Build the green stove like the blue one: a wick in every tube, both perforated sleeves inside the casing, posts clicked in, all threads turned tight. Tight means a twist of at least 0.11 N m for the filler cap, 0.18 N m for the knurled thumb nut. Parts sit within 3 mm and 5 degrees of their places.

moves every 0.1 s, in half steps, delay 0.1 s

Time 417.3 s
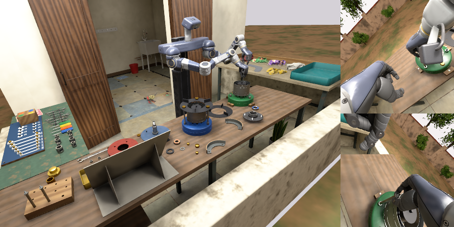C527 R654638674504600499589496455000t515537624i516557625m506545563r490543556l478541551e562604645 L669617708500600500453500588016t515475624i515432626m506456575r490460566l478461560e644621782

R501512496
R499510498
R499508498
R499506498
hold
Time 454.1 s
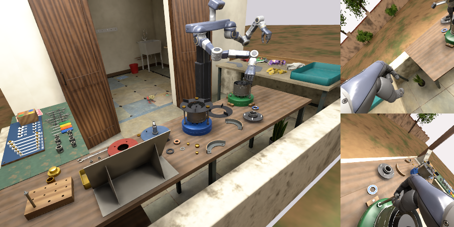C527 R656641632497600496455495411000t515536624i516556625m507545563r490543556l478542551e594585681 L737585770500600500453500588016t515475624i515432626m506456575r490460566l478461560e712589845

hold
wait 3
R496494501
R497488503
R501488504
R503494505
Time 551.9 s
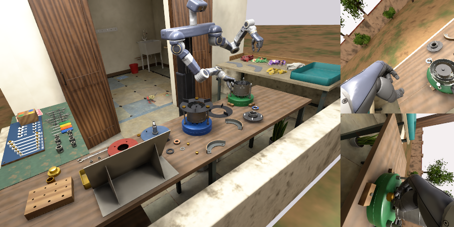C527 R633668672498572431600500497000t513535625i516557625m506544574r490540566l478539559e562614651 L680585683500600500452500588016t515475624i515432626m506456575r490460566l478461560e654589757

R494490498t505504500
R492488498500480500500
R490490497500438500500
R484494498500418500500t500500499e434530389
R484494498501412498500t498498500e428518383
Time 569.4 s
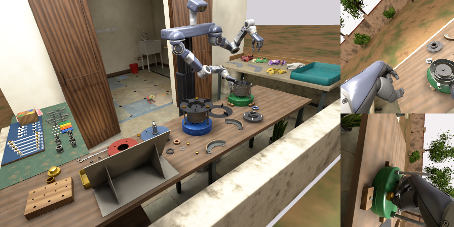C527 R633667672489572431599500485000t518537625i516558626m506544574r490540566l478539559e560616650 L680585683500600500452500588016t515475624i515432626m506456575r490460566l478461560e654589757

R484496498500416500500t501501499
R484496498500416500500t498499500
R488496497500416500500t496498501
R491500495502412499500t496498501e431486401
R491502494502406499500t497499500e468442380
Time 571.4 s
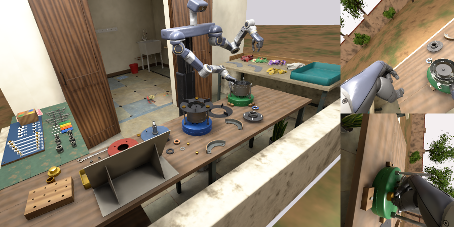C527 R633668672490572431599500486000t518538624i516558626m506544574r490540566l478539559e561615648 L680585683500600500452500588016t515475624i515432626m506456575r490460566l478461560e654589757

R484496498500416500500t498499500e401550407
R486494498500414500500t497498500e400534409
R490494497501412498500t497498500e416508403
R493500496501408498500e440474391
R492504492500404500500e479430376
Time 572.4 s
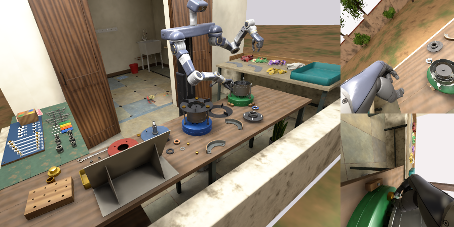C527 R632669672558572461556499583000t514535624i516557626m506544574r490540566l478539559e537617617 L680585682500600500452500588016t515475624i515432626m506456575r490460566l478461560e654589757

R508508502499594502500t502502500e537550617
R504508499500590500500e564514602
R505506497500586500500t504503500e582488596
R507506496500588500500
R507506496500590500500t505503500i500500501
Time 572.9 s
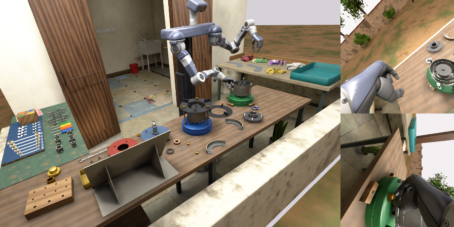C527 R633669672512572432598500517000t512535625i516557625m506544574r490540566l478539559e554620645 L680585683500600500452500588016t515475624i515432626m506456575r490460566l478461560e654589757

R500506500500572500500t506503499i500501501
R495504503500538500500
Rt507503499
Rt507503500
Rt508504500
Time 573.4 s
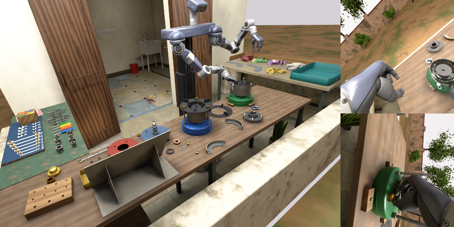C527 R633669672485572432597500477000t513536624i516558626m506544574r490540566l478539559e562615657 L680585683500600500452500588016t515475624i515432626m506456575r490460566l478461560e654589757

R494500500t508494500i499508500
R494490500t508485499i499517499
R494486500498490499500t507482499i499518499
R494486500494468498500t503485499i499515499
R496486501492452498500t496496500i498512500
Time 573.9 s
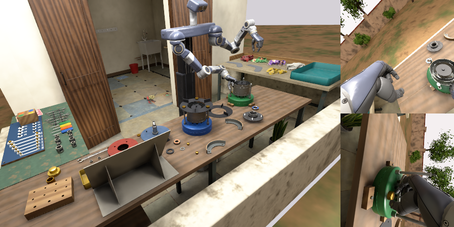C527 R632668672488571431599501484021t521521624i517569624m506544574r490540566l478539559e559618653 L680585683500600500452500588016t515475624i515432626m506456575r490460566l478461560e654589757

R495488503492444498500t494502501i497510500e459520435
R492492500491440495500e450520431
R490498497491438495500i498503501e440520430
R488500499491438495500i500494501e435516433
R490500497491438495500i501492501e438508432
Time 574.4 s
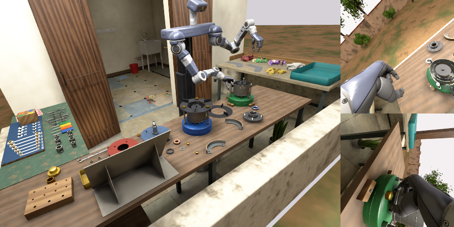C527 R632667672529565430593500538026t515521625i514581625m506544574r490540566l478539559e544623634 L680585683500600500452500588016t515475624i515432626m506456575r490460566l478461560e654589757

R490500497493440496500e446496430
R491500495495440495500e460480425
R491500494496442493500e473464422
R492500492496446493500i500499500
R493502494497458497500
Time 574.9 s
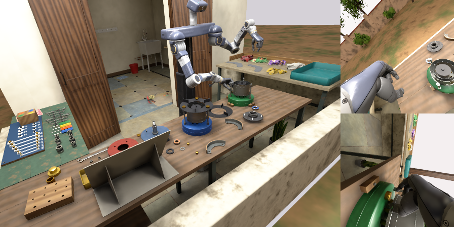C527 R631667672566559453558500582023t515521625i515573626m506544574r490540566l478539559e534617615 L680585683500600500452500588016t515475624i515432626m506456575r490460566l478461560e654589757

R495504497498480499500
R499508498
R501516498
R500520500
R498522501
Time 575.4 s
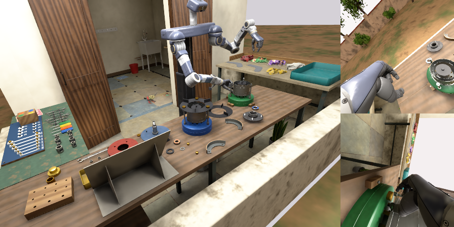C527 R631669672573557462546500589022t515522625i515573626m506544574r490540566l478539559e532616613 L680585683500600500452500588016t515475624i515432626m506456575r490460566l478461560e654589757

R496516499
hold
hold
hold
Rt499505500i500494500
hold
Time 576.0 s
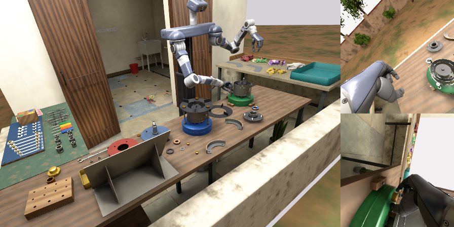C527 R631672672573557462546500589020t515523625i515572626m506544574r490540566l478539559e531618614 L680585683500600500452500588016t515475624i515432626m506456575r490460566l478461560e654589757

R498498501t500505500i500493500
Rt500505500i500493500
Rt500505500i500493500
Rt501509498i502490497m500500499r500501499
Rt502518494i503481493m500500497r500500497l501500498
Rt503526490i505474489
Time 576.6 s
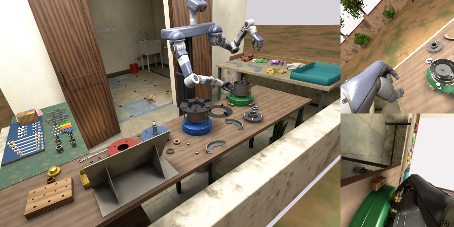C527 R631672672573557462546500589012t515527625i515565626m506544574r490540565l479539559e531618614 L680585683500600500452500588016t515475624i515432626m506456575r490460566l478461560e654589757

R499498502500512500500i504475490m500500497r500500497l501501497
R503498505500534500500t502526491i503474490m500500497r500500497
R504500509500552500500m500500497r500500497l500500498
R504500507500560500500m500500497r500500497l500500498e514542589
R500510506499562502500
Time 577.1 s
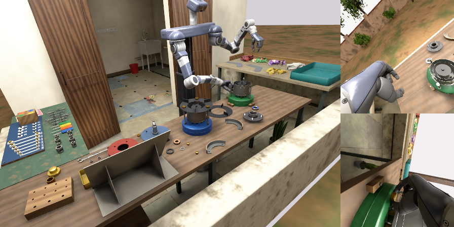C527 R632671672560557444569499573012t518526625i524562626m506544569r490540560l479540555e532626629 L679585682500600500452500588016t515475624i515432626m506456575r490460566l478461560e654589757

R501512502498564501500m500500497r500501497l500501498
R504512499499564504500t503528490m500500497l500501498
R505514495499564504500t510526490m500500497l500501498
R503512495499562502500t508521492i494482492m500501498r499501499
R500510494499560502500i494485493m500501498l500501499
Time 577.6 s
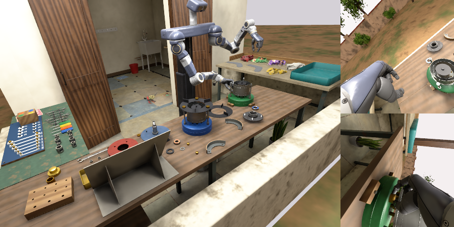C527 R633671673520557421597499524003t508532623i525556623m506544564r490541557l478541552e551623650 L680585683500600500452500588016t515475624i515432626m506456575r490460566l478461560e654589757

R496508493499546502500
R496502493499524502500t514522493i499483493r500501499
hold
R494502492t515517495i501487495r500501499
hold
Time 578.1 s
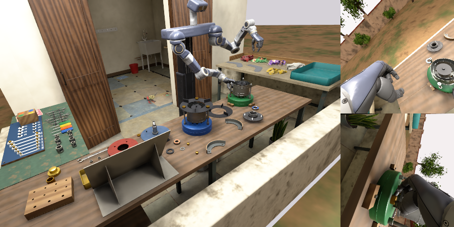C527 R633672673498558418600501498003t503533622i517555623m506545563r490542556l478542551e557619659 L680585683500600500452500588016t515475624i515432626m506456575r490460566l478461560e654589757

Rt510512497i501493497m500500501r500500501
Rt502503500i500498500m500500501r500500501
Rt499499500i499501500m500500499r500499500
Rt500497500i499502500m500500499r500500499
Rt501496500i499503500
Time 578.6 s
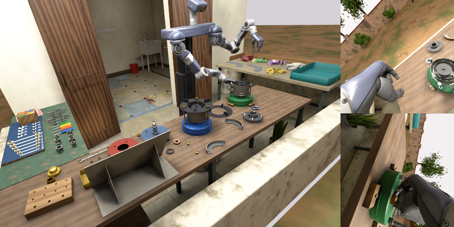C527 R632672673498558418600501498003t502532622i518557623m506545563r490542556l478542551e557619659 L680585683500600500452500588016t515475624i515432626m506456575r490460566l478461560e654589757

Rt503492501i499506501m500500501r500500501l500500501
Rt508487502i498514501m500497504r500499504l501498503
Rt513488502i498515501m500499509r500499503l500499503
Rt514492502i499508501m500500509r500499506l500498505
Rt507499501i500501501m500501506l500500503
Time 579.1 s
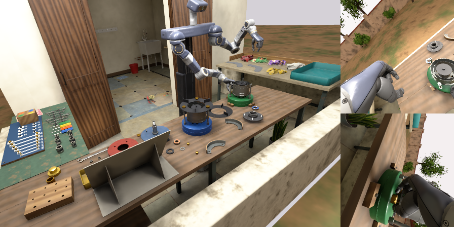C527 R632672672497558418600501497024t512519624i515573625m506543569r490541560l478540554e557619659 L680585682500600500452500588016t515475624i515432626m506456575r490460566l478461560e654589757

Rt501503500m500500503r500500504l500500503
Rr500500502
Rm500500501r500500502
Rt499501500l501500501
Rr500500501
R494498498501494498500
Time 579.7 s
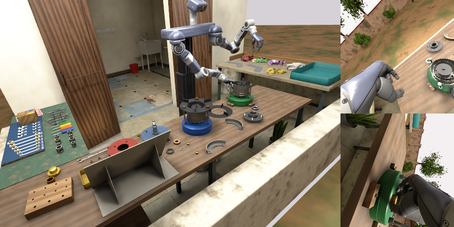C527 R632672673498558418600500497022t515521624i515572626m507543574r490540566l479540558e557619659 L680585683500600500452500588016t515475624i515432626m506456575r490460566l478461560e654589757

R487498494500472500500l500499501e472520449
R481498493500452500500
R481498493500442500500
R485500496500440500500
R488500497500442500500
